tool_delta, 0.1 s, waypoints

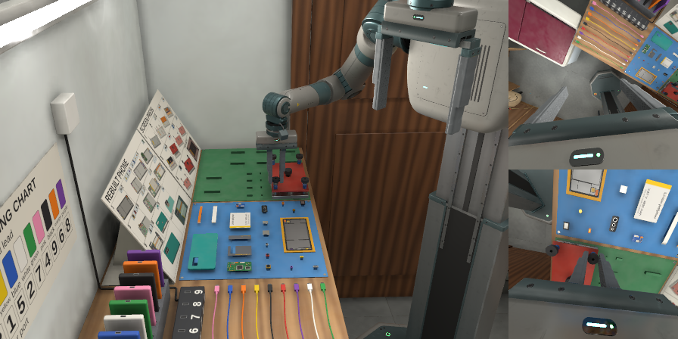R 60 770 1422, 0 100 0, -100 0 -7, 25. L 254 281 736, 0 100 0, -62 0 79, 128. Base. Camera 843, -1 46 89, 100 2 0

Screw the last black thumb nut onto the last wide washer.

R500500501501501501510 L501501500 B500500500
